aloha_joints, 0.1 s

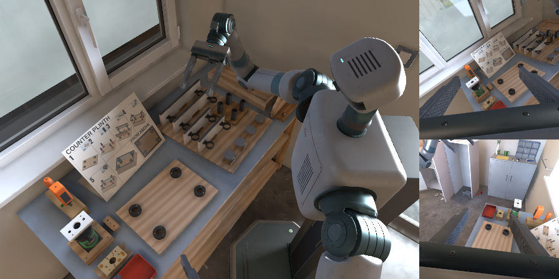R joints 30 49 20 130 -69 91 -6, 456 -271 532, 34 83 -44, 91 -41 -7, 88. L joints 27 58 16 122 -69 81 -31, 506 321 546, 44 -80 -41, -90 -38 -21, 128. Torso joints 835. Base. Camera 383 482 1205, 2 -62 -78, -100 -4 0
[0.463, 1.013, 0.286, 2.121, -1.205, 1.416, -0.543, 1.00, 0.518, 0.848, 0.340, 2.269, -1.206, 1.593, -0.109, 0.69, 0.835, 0.000, 0.000, 0.000]

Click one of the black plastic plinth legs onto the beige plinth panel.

[0.463, 1.014, 0.286, 2.123, -1.205, 1.416, -0.541, 1.00, 0.387, 0.844, 0.442, 2.249, -1.268, 1.625, -0.173, 0.43, 0.835, 0.000, 0.000, 0.000]
